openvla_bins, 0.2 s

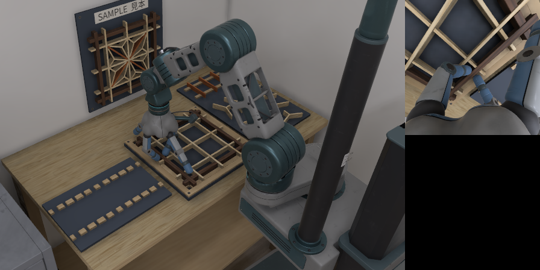R -126 56 1361, -2 79 61, -73 40 -55, 13, tips 0 -16 157, 129 0 133, 0 16 158, -122 0 139. Base. Camera 1759, 5 -77 -64

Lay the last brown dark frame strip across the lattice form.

129 126 127 129 128 128 20 128 128 128 128 128 128 128 128 128 128 128 128 128 128 128
